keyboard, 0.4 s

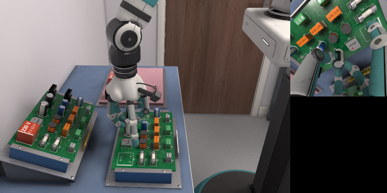R -53 443 614, 0 100 0, -100 0 6, 20, tips 0 -18 146, 89 -29 145, 10 14 146, -11 14 147, -89 -29 145. Base. Camera 516, -1 51 86, 100 1 0

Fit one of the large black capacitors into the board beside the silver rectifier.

> f4 w1 x15
